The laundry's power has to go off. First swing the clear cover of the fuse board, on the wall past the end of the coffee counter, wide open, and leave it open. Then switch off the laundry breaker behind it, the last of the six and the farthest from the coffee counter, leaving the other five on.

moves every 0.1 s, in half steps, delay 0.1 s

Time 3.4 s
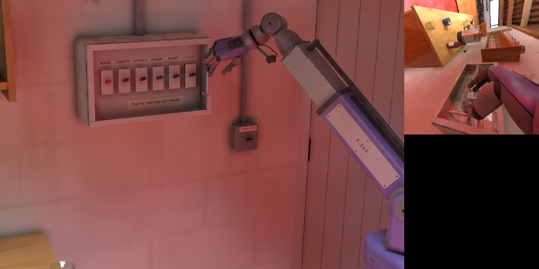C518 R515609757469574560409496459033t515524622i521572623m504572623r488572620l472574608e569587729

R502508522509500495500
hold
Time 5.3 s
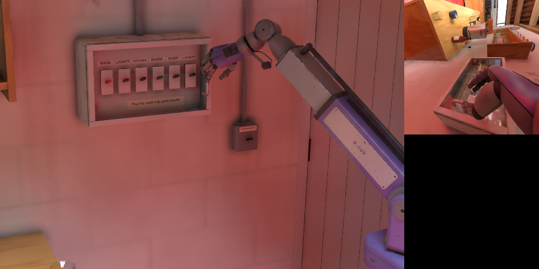C518 R512617767471572563409500458033t515524622i521572623m504571623r488572620l472574608e566594737

R485526537i500495500r500494500l500494500
R485522533t500504500i500495500m500495500r500494500l500494500
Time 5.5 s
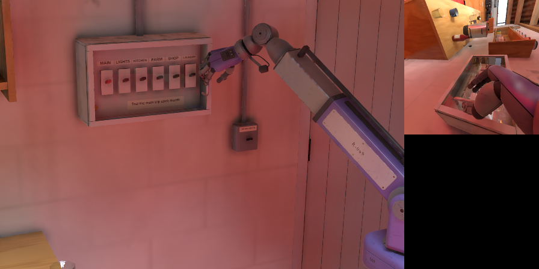C518 R511620771471572563409500458027t515527622i521569623m504568623r488568620l472570608e564596741

R487518529t500504500i500495500m500495500r500494500l500494500
R490512523t500504500i500494499m500495500r500494500
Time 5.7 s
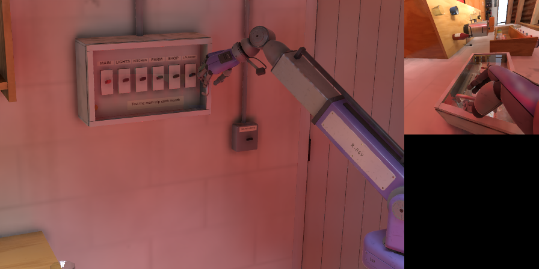C518 R509623775471572563409500459022t515529622i521566623m504566623r488565620l472566608e563598744

R492508517t500504500i500494499m500495500r500494500l500495500
Rt500504500m500495500r500494500l500495500
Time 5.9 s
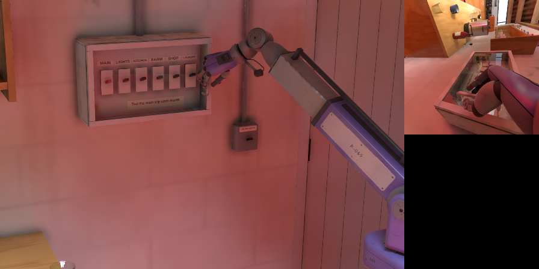C518 R508624777471572563409500458016t515531622i521562623m504562623r488561620l472563608e562599746

R500500500t500504500m500495500r500494500l500495500
Rt500504500i500504501m500495500r500494500l500495499
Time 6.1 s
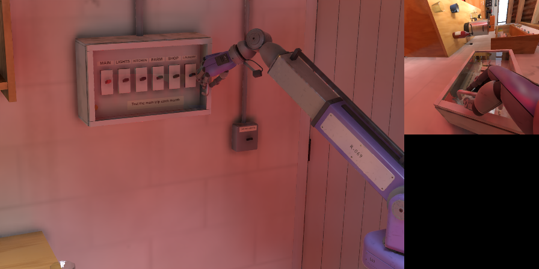C518 R508624778471572563409500458011t515533622i521560622m504559623r488557620l472560608e562599746

Rt500504500m500495500l500495499
Rt500505500m500495500
